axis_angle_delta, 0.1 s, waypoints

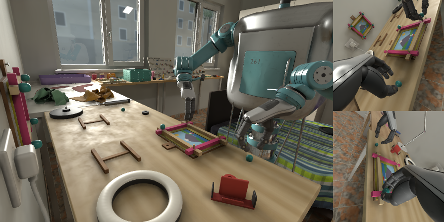R 454 -122 52, 0 0 -100, 60 80 0, 9, tips 15 35 124, 24 59 125, 6 59 125. L 465 149 50, 0 0 -100, -85 53 0, 28, tips 15 -26 124, 24 -68 125, 6 -69 125. Base. Camera 923 337 275, -59 -75 -30, -79 61 4

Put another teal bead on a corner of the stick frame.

right position: 0.0 0.0 -0.5; gripper: 0.0; thumb: 0.1 0.8 -0.2; index: -0.1 -0.4 -0.2; middle: 0.0 -0.3 -0.1
left position: 0.0 0.0 0.1; rotation: 0.27 -0.14 -0.95 0.2; thumb: 0.0 0.0 0.0; index: 0.0 0.0 0.0; middle: 0.0 0.0 0.0
base: 0.0 0.0 0.0
